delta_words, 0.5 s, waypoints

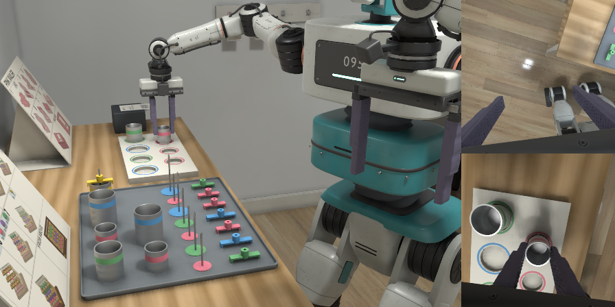R -217 494 1546, 0 100 0, 96 0 28, 43. L 242 295 682, 0 100 0, -65 0 76, 128. Base. Camera 1351, 0 35 94, 100 1 0

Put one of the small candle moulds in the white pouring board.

R down 14 tipaway 0 open 17 L right 0 B500500500
